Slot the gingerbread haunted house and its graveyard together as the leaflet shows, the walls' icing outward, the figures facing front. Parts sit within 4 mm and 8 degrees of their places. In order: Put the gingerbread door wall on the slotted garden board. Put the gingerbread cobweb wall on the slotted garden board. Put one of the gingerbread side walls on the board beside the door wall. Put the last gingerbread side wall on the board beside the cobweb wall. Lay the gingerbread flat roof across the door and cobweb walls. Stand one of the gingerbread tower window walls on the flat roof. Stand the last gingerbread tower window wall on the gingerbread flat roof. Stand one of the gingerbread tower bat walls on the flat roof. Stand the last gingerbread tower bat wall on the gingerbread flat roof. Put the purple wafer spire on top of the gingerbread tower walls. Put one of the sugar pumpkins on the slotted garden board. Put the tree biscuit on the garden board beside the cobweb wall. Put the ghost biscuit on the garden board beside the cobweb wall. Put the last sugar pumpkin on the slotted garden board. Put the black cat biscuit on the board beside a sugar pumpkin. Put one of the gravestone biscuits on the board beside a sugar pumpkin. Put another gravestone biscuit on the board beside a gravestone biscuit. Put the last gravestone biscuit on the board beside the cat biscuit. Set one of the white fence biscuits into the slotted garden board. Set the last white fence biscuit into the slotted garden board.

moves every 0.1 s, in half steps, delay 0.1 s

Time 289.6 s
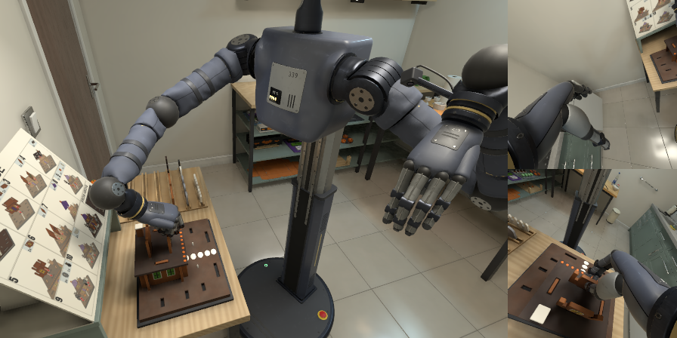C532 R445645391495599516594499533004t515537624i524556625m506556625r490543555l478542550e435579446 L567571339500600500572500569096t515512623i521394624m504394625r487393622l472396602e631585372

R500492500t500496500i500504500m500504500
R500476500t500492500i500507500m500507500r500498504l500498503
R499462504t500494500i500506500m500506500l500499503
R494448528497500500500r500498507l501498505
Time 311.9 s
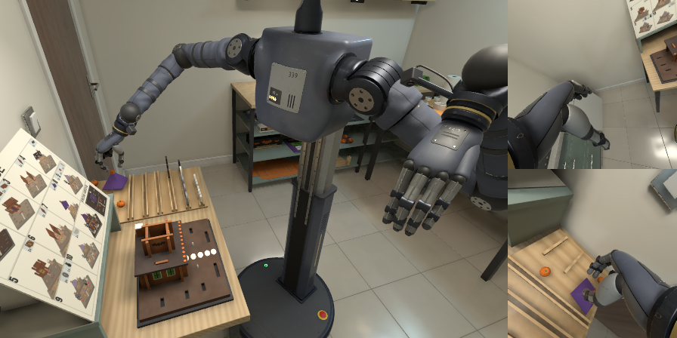C532 R365650481500600500412500452031t515524624i524570625m507569625r490540566l479539559e430559546 L567571339500600500572500569096t515512623i521394624m504394625r487393622l472396602e631585371

R473520532502516501500
R489514511
R498504503
hold
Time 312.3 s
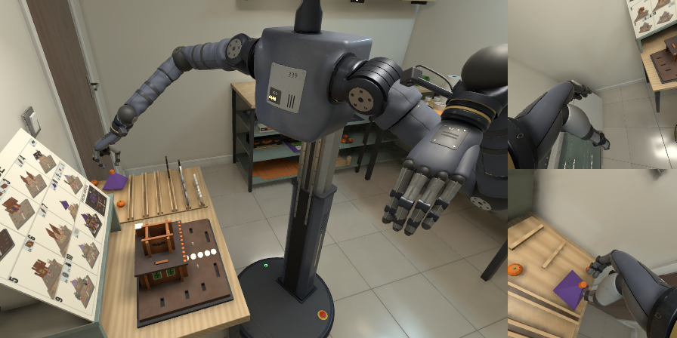C532 R358654490500600500406500465031t515524624i524570625m507569625r490540566l479539559e429561545 L567571339500600500572500569096t515512623i521394624m504394625r487393622l472396602e631585371

hold
R500510500501500498500t500503500i500496500m500496500
R499522502t500504500i500495500m500495500
R500528500498500499500i500495500m500495500
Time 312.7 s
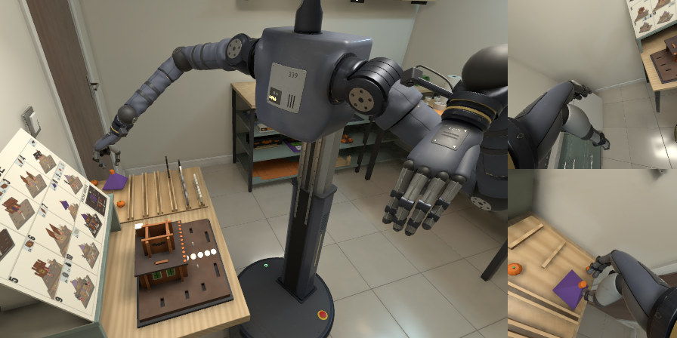C532 R358655490500600501406500465027t515525624i524567625m507567625r490540566l479539559e429563544 L567571339500600500572500569096t515512623i521394624m504394625r487393622l472396602e631585371

R500528500t500503500i500495500m500495500e496510489
R500522500t500503500i500495500m500495500
R500516500t500503500i500495500m500495500
R502512501t500503500i500495500m500495500
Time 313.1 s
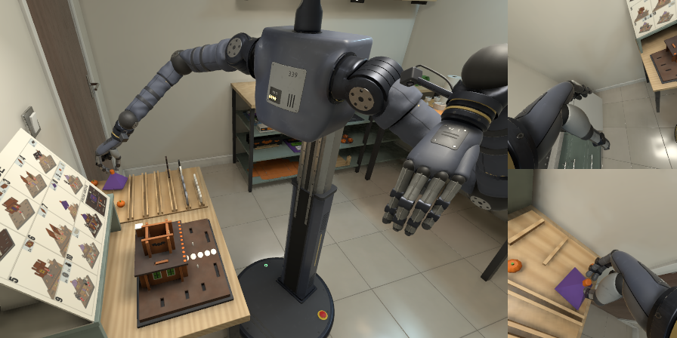C532 R358660490500600500406500465018t515529624i524562625m507561625r490540566l479539559e429564542 L567571339500600500572500569096t515512623i521394624m504394625r487393622l472396602e631585372

R500506500t500504500i500495500m500495500
Rt500504500i500494500m500495500
Rt501500500i500499500m500499500
Rt501505499i499498499m499498499r500500499
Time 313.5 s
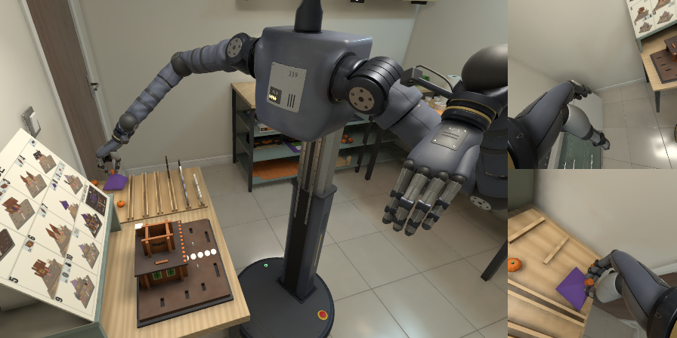C532 R358662490500600500406500465010t515531624i524556626m507556626r490540566l479539559e429566542 L567571339500600500572500569096t515512623i521394624m504394625r487393622l472396602e631585372

Rt501510497i499496498m499496497r500500497l500500497
R500502500t501513496i499494497m499495497
Rt501510497i499495498m500496498r500500497
R500498500t501508498r500500497l501501498
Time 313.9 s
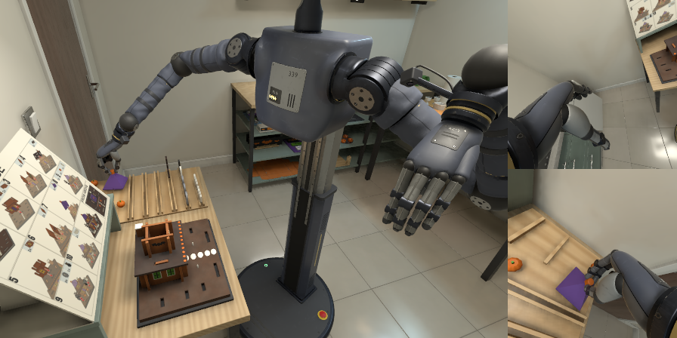C532 R358662490501600500406500465007t515533624i524556625m506555625r490540563l479539557e429566542 L567571339500600500572500569096t515512623i521394624m504394625r487393622l472396602e631585372

R500486500l501501498
R501472498m500496499r500500497l501501498
R510454487l500500498
R522442472500498500500r500501497l500500498
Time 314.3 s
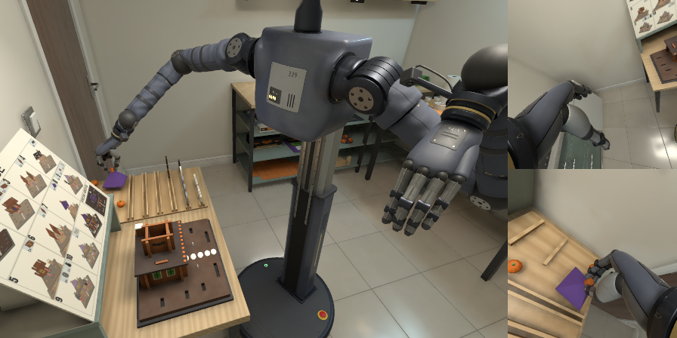C532 R358658490500600500406500465008t515533624i524556625m506555625r490540560l479541554e429564543 L567571339500600500572500569096t515512623i521394624m504394625r487393622l472396602e631585372

R539438449
R557442430500496500500t500510497i499494498r500501498l500501498
R566446417500494500500t501511497i498493498m500495498r500501498
R568446416501494498500t501512496m500494497
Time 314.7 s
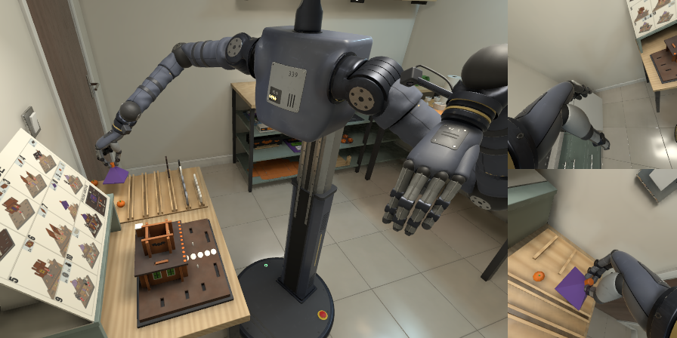C532 R368645477500600500407500463008t515533624i524556625m506555625r490541557l478541552e430558545 L567571339500600500572500569096t515512623i521394624m504394625r487393622l472396602e631585372

R567446413501494498500r500501499
R568448416498494499500r500501499
R568448416498494499500
R569448414
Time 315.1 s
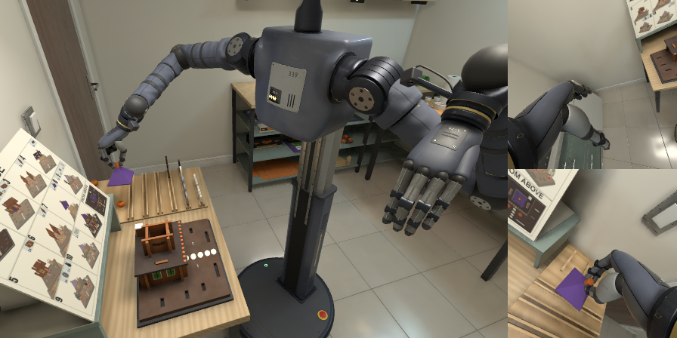C532 R385632457500600500409500459007t515533624i524556626m507555625r490543556l478541551e428561542 L567571339500600500572500569096t515512623i521394624m504394625r487393622l472396602e631585372

R569446411500494500500e477534454
R569450411500494500500e473534444
R571460411501494498500
R573470409501494498500
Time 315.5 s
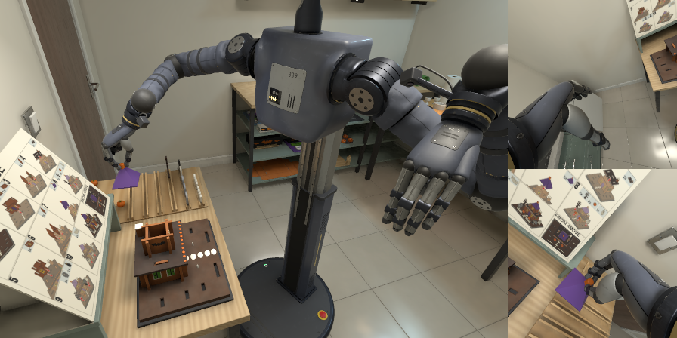C532 R398622440500600500410500456007t515533624i524556626m507555625r490543556l478541551e424566534 L567571339500600500572500569096t515512623i521394624m504394625r487393622l472396602e631585371

R574480408500494500500
R575488406500494500500
R576492405500494500500
R576492405500494500500e497536384
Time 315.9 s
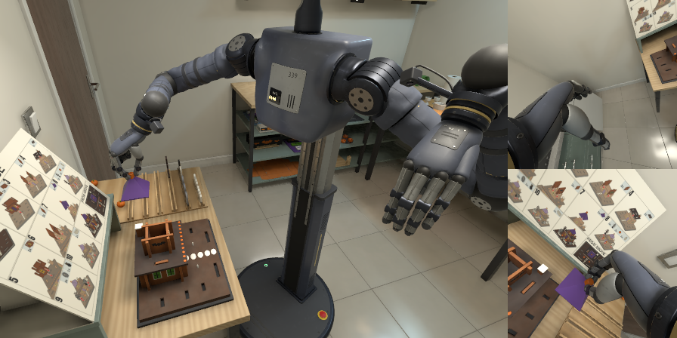C532 R414618420500600500412500452007t515533624i524556626m507555625r490543556l478541551e419578514 L567571339500600500572500569096t515512623i521394624m504394625r487393622l472396602e631585371

R575490406500494500500e503526381
R573490409500494500500e511522387
R565494419498494499500e516518401
R554496433498496499500
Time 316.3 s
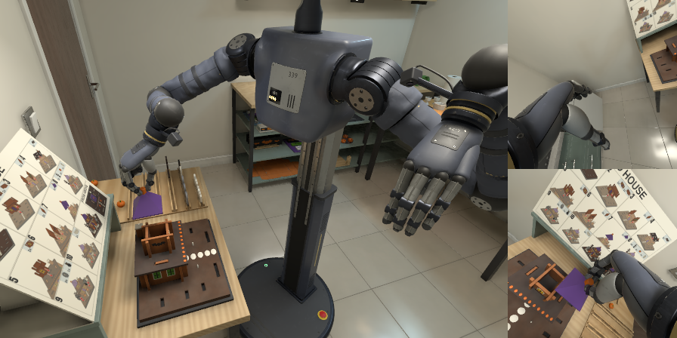C532 R432617398500600500415500448007t515533624i524556626m507555625r490543556l478541551e421586484 L567571339500600500572500569096t515512623i521394624m504394625r487393622l472396602e631585371

R540500452
R527506468500498500500
R513512483
R506514492
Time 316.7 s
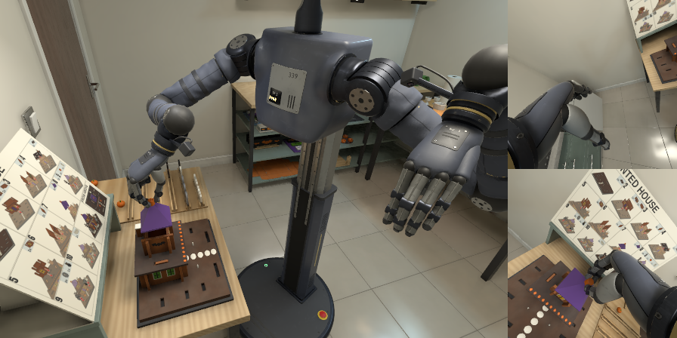C532 R438618390500600501416501446007t515533624i524556626m507555625r490543556l478541551e424588474 L567571339500600500572500569096t515512623i521394624m504394625r487393622l472396602e631585371

R503514500
R502514501
hold
hold
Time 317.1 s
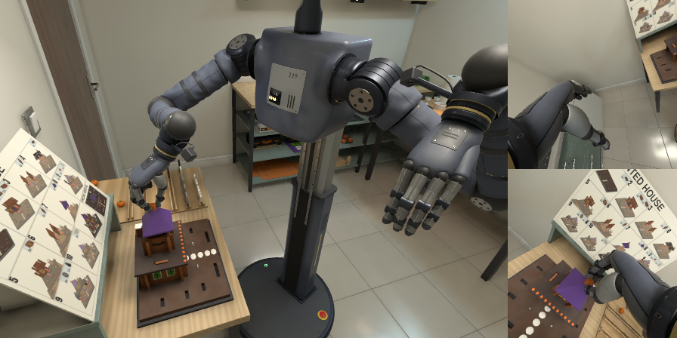C532 R439620390501600500416501446007t515533624i524556626m507555625r490543556l478541551e425589474 L567571339500600500572500569096t515512623i521394624m504394625r487393622l472396602e631585371

R500500500
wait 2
R499504502500500503500
R499508502498502506500
R500512500497502508500
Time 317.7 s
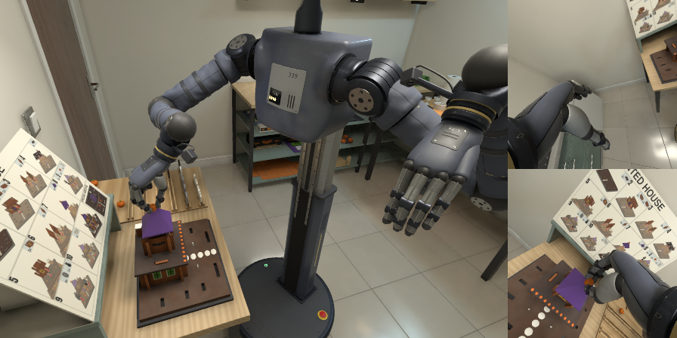C532 R438621390499600500415499447007t515533624i524556626m507555625r490543556l478541551e425589475 L567571339500600500572500569096t515512623i521394624m504394625r487393622l472396602e631585371

R500512500498502506500
R500510500
R500510500
R500510500
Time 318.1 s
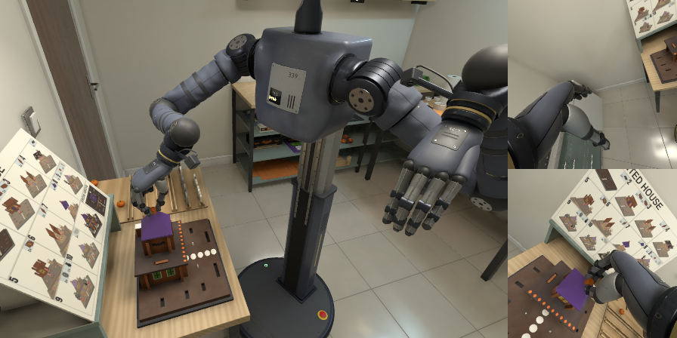C532 R438624389496600499415496448007t515533624i524556626m507555625r490543556l478541551e426590475 L567571339500600500572500569096t515512623i521394624m504394625r487393622l472396602e631585371

R500512500
R502510501
R500506503
hold
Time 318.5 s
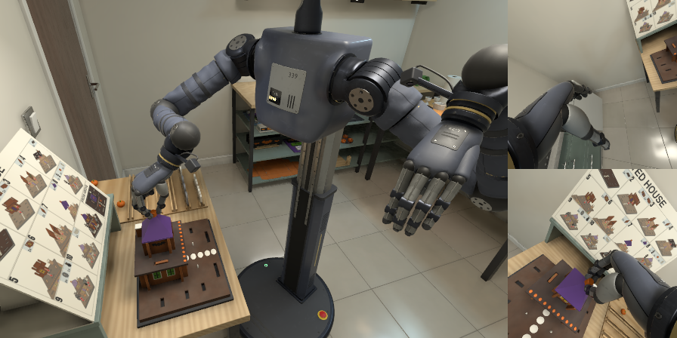C532 R438626389496600499415496448007t515533624i524556626m507555625r490543556l478541551e426591475 L567571339500600500572500569096t515512623i521394624m504394625r487393622l472396602e631585371

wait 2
R500504500t500506499i499496499m500497499
Rt500501500i500500501m500500501
Rt500499500i500502500m500502500
R500502500t500498499i500503499m500503499
R500498500t500496499i500504499m500504499
R499492502t500492500i500511500m500512500r500499502l500499501
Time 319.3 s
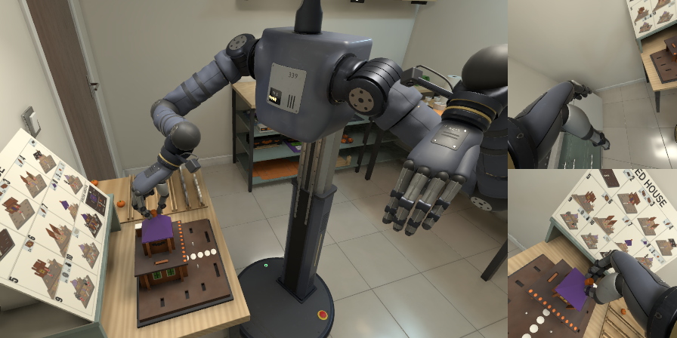C532 R438626390496600499415496448012t515531624i524559626m507557625r490543556l478541551e426591475 L567571339500600500572500569096t515512623i521394624m504394625r487393622l472396602e631585371

R496482505502498501500t500485501i500517500m500518500r500498506l501497503
R487476513503494502500t500489501r500499505l501498505e484478511
R467488536509482505500t500495500r500499503l500499503
R446508560514470508500i500502500r500500502l500500502
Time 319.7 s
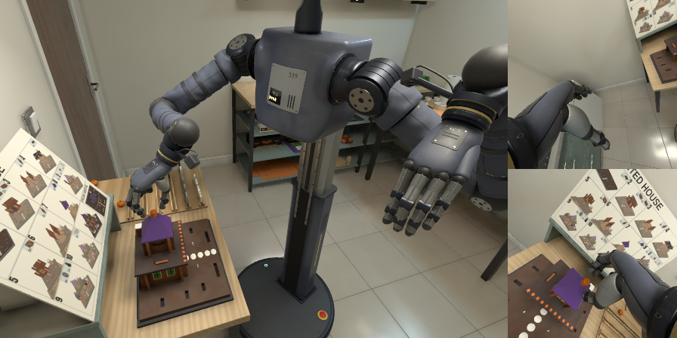C532 R437623391495600500416496446041t515518624i524574626m507574625r490541560l479539554e425589476 L567571339500600500572500569096t515512623i521394624m504394625r487393622l472396602e631585371

R432522579516464512500r500500502l500500502
R424528588517460513500r500500502
R423530590516458515500r500500502l501500502e484452619
R424530588515458517500r500500502e492448615
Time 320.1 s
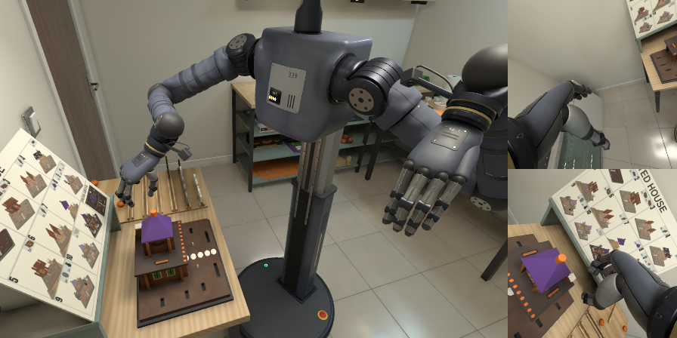C532 R423627407485598509433497426043t515518624i524576626m507576625r490541563l478539557e419582497 L567571339500600500572500569096t515512623i521394624m504394625r487393622l472396602e631585371

R424530588514458518500r500500502l500500502e503448611
R424530588513460520500
R423532590510460520500r500500501
R426540589508460519500
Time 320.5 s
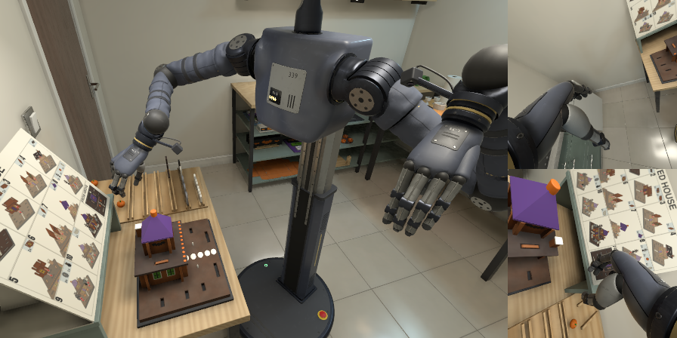C532 R406633426468594513460498409043t515518624i524576626m507576625r490541565l479539559e419571521 L567571339500600500572500569096t515512623i521394624m504394625r487393622l472396602e631585371

R431556583505462519500
R438572576504466518500
R443586567502470517500
R449592559502472517500
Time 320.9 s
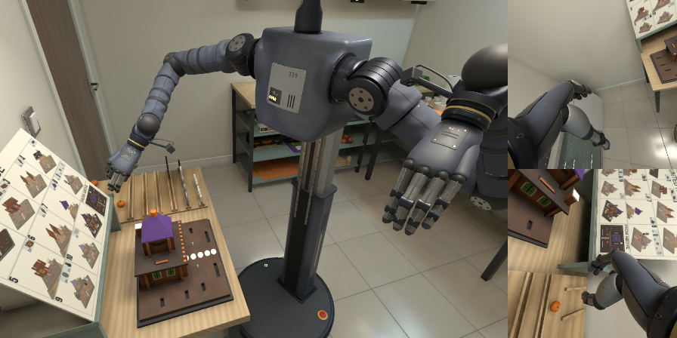C532 R388647446451587505490500401043t515518624i524576626m507576625r490541566l478539559e425565537 L567571339500600500572500569096t515512623i521394624m504394625r487393622l472396602e631585371

R457588553502476514500
R463578545500480510500
R474560533499486507500
R488540519499492504500
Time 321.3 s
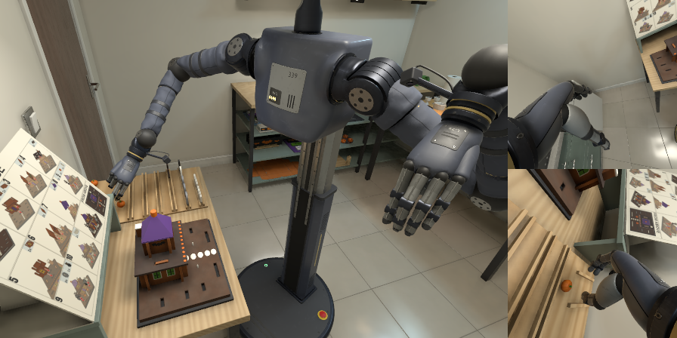C532 R379663455443582497505500400043t515518624i524576626m507576625r490541566l478539559e427571537 L567571339500600500572500569096t515512623i521394624m504394625r487393622l472396602e631585371

R495518506
hold
hold
hold
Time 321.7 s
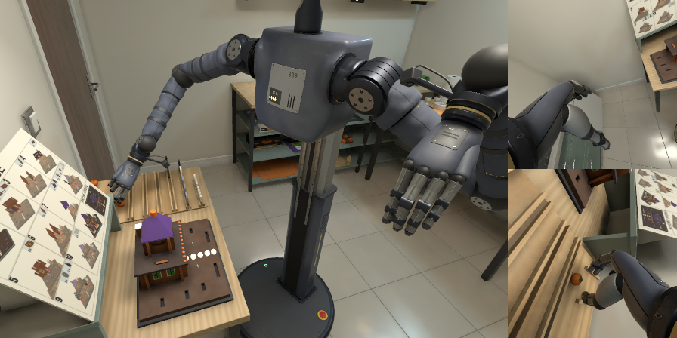C532 R378669458442581495509500400043t515518624i524576626m507576625r490541566l478539559e429576537 L567571339500600500572500569096t515512623i521394624m504394625r487393622l472396602e631585371

R498510499t500504501i500495500m499496501
R498520499
R500526500t500504500i500495500m500495500
R500524500t500505500i500494500m500494500
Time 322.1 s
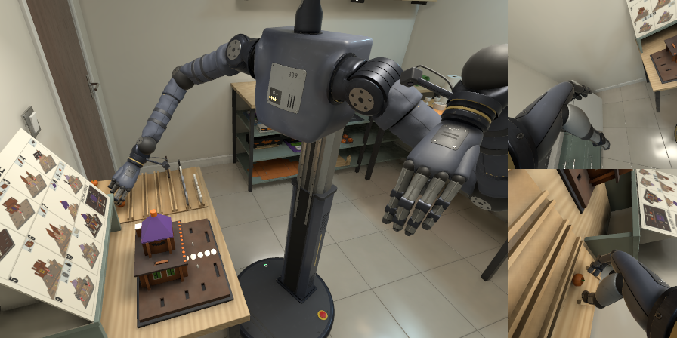C532 R377671457442581495509500400036t515521625i524572626m506573626r490541566l478539559e430579536 L567571339500600500572500569096t515512623i521394624m504394625r487393622l472396602e631585371

R500522500t500505500i500494500m500494500
R500518500t500504500i500494500m500494500
R500512500t500505500i500494500m500494500
Rt500501500i500494500m500494500
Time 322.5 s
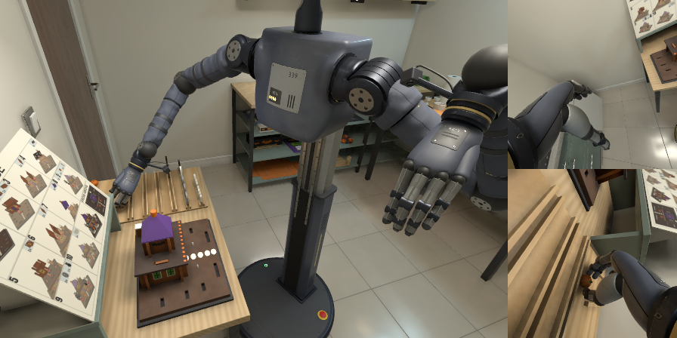C532 R377675457442581495509500400025t515526625i524565626m506566626r490541566l478539559e431583535 L567571339500600500572500569096t515512623i521394624m504394625r487393622l472396602e631585371

R500504500i500500499m500494500
Rm500494499
Rt501504499i500497499m500499499
Rt501509498i500494499m500498498
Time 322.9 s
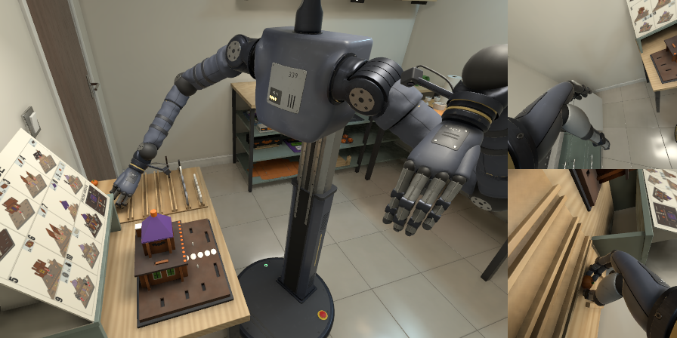C532 R377676457442581495509500400022t514525625i524564625m506559626r490541566l478539559e432584535 L567571339500600500572500569096t515512623i521394624m504394625r487393622l472396602e631585371

Rt501514497i499492499m500496498r500500497l501500498
Rt501515496i499491498m500494498
R500500503r500500497l501501497
R500488503r500500497
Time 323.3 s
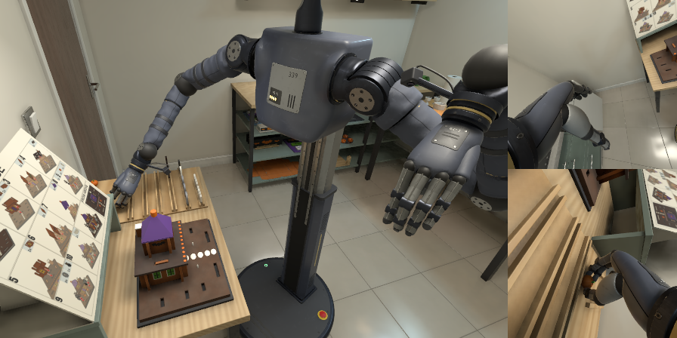C532 R378676457442581495509500400019t514527624i524563626m506559625r490541563l479539558e432584535 L567571339500600500572500569096t515512623i521394624m504394625r487393622l472396602e631585371

R501470498i498491497l501500498
R515444484t502509498i498492498m500498499r500500497l500500498
R535432471500498500500l500500498
R560432452r499500497l500500498
